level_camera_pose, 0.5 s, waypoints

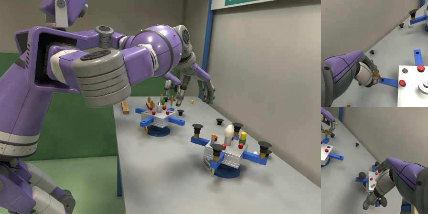R 121 218 758, 0 100 0, 84 0 54, 96, tips 15 -12 123, 21 106 124, 4 106 125, -13 107 122. L 80 323 1160, -1 100 -2, -100 -2 -10, 8, tips 14 -33 124, 24 -59 126, 6 -54 125, -10 -43 56. Base. Camera 468, 2 31 95, 100 -6 0
R530554439500600500584500554096t500500500i500500500m500500500r500500500 L520581540499600498400498490008t500500500i500500500m500500500r500500500 B500500500

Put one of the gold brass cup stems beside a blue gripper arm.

L520582540499600498400499490000t502487496i498512496m501503499
